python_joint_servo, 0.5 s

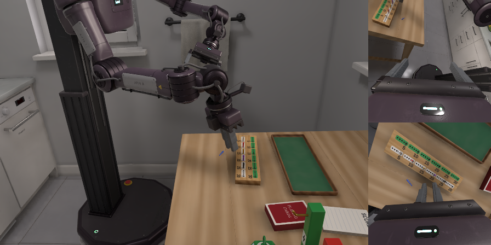R joints 18 4 23 78 -46 -82 -18, 563 -319 67, 24 7 -97, 65 -76 10, 15. L joints 51 47 -69 98 -62 20 -124, 402 41 173, -24 -75 -62, -91 -5 40, 110. Torso joints 834. Camera 619 -1030 489, -23 87 -44, 97 23 -6
right.servo_j([0.307, 0.063, 0.398, 1.362, -0.798, -1.431, -0.320])
right.gripper.move(0.015)
left.servo_j([0.886, 0.826, -1.202, 1.711, -1.081, 0.354, -2.157])
left.gripper.move(0.110)
torso.move(0.834)

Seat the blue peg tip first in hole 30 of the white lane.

right.servo_j([0.330, 0.050, 0.284, 1.299, -0.920, -1.578, -0.441])
